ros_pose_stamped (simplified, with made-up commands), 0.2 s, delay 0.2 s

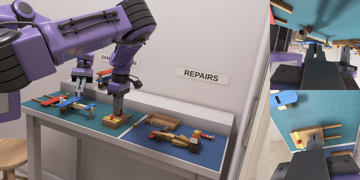R 534 -80 45, 0 0 -100, 95 31 0, 3. L 487 120 74, -55 -61 -57, 74 -68 0, 11. Base. Camera -89 -726 409, 71 64 -29, 69 -72 10
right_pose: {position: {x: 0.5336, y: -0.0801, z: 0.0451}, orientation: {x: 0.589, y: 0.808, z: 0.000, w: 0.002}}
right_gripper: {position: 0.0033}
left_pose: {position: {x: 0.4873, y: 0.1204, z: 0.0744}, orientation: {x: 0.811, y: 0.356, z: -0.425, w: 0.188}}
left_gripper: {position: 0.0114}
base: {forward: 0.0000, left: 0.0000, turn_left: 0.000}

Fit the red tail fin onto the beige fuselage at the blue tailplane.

right_pose: {position: {x: 0.5320, y: -0.0792, z: 0.0680}, orientation: {x: 0.589, y: 0.808, z: 0.000, w: 0.002}}
right_gripper: {position: 0.0000}
left_pose: {position: {x: 0.4882, y: 0.1222, z: 0.0750}, orientation: {x: 0.811, y: 0.357, z: -0.424, w: 0.188}}
left_gripper: {position: 0.0244}
base: {forward: -0.0001, left: 0.0000, turn_left: 0.000}
